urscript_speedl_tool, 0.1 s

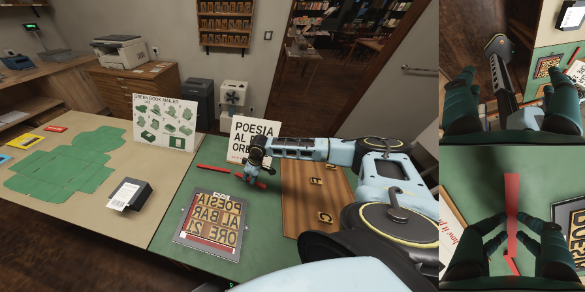R 147 599 388, 0 100 1, -51 1 -86, 13, tips 19 -14 131, 19 15 131, -19 15 131, -19 -14 131. L -473 305 -89, 35 92 16, 28 -27 92, 112, tips 19 66 131, 19 -66 131, -19 -66 131, -19 66 131. Base. Camera 655, 0 70 72, 100 0 0

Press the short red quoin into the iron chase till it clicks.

speedl(in_tool([-0.111, 0.203, -0.029, -0.03, 0.02, 0.97]), a=5) # right
rq_move(255) # right
set_thumb([0.000, 0.000, 0.000]) # right
set_index([0.000, 0.000, 0.000]) # right
set_middle([0.000, 0.000, 0.000]) # right
set_ring([0.000, 0.000, 0.000]) # right
speedl(in_tool([0.000, 0.000, 0.000, 0.00, 0.00, 0.00]), a=5) # left
rq_move(0) # left
set_thumb([0.000, 0.000, 0.000]) # left
set_index([0.000, 0.000, 0.000]) # left
set_middle([0.000, 0.000, 0.000]) # left
set_ring([0.000, 0.000, 0.000]) # left
set_base([0.000, 0.000, 0.00])
